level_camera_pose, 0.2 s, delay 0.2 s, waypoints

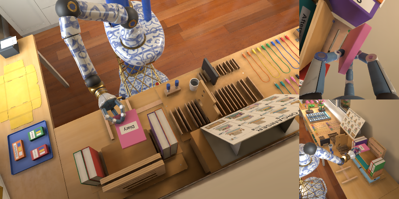R -192 804 280, 59 -1 -81, 0 -100 2, 9, tips 0 -20 145, 6 5 142, -7 6 142. Base. Camera 1129, -8 90 42, 100 9 0
R452701320559499419500400502009t500500500i500500500m500500500 B500500500

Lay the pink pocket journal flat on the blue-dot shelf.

R453713322559499419500400502000t500526484i497483493m502484494
